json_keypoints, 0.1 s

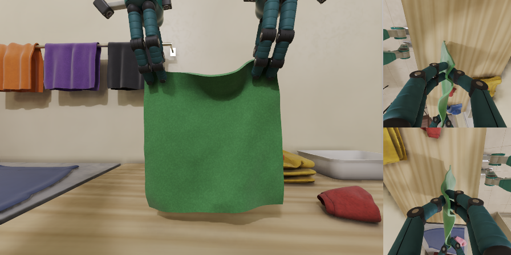R 461 -82 1051, 16 11 -98, -99 1 -16, 0, tips 0 -8 146, 12 4 147, -12 4 147. L 461 99 1050, 15 -11 -98, 99 3 14, 0, tips 0 10 147, 12 -6 148, -12 -7 148. Base. Head 6 0. Camera 182 9 956, 100 10 0, 10 -100 0
{"right": {"points": [442.3, -95.1, 1169.2, 470.8, -81.8, 1053.0, 451.1, -81.7, 1049.9], "thumb": [0.0, -7.5, 145.8], "index": [11.5, 3.9, 147.1], "middle": [-11.5, 4.1, 147.1]}, "left": {"points": [443.5, 111.7, 1167.8, 470.9, 98.8, 1051.2, 451.2, 98.3, 1048.4], "thumb": [0.0, 9.7, 146.6], "index": [11.5, -6.3, 148.1], "middle": [-11.5, -6.6, 147.6]}, "base": [0.0, 0.0, 0.000], "head": [0.098, 0.000]}

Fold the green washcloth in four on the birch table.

{"right": {"points": [442.2, -95.1, 1169.5, 470.7, -81.8, 1053.3, 450.9, -81.6, 1050.2], "thumb": [0.0, 9.7, 137.1], "index": [11.5, -9.9, 140.0], "middle": [-11.5, -9.4, 140.5]}, "left": {"points": [443.5, 111.7, 1167.9, 470.9, 98.8, 1051.3, 451.1, 98.3, 1048.4], "thumb": [0.0, -8.6, 137.8], "index": [11.5, 9.0, 140.8], "middle": [-11.5, 6.9, 141.6]}, "base": [0.3, 0.0, 0.000]}
